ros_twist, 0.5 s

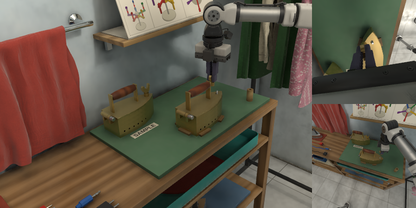R 728 260 145, 2 0 -100, -65 -76 -1, 7. Base. Camera -264 554 603, 88 -8 -47, -13 -99 -7

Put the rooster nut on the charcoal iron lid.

twist: {linear: {x: -0.020, y: -0.013, z: -0.005}, angular: {x: 0.00, y: 0.02, z: 0.00}}
gripper: {position: 0.000}
cmd_vel: {linear: {x: 0.000, y: 0.000}, angular: {z: 0.000}}
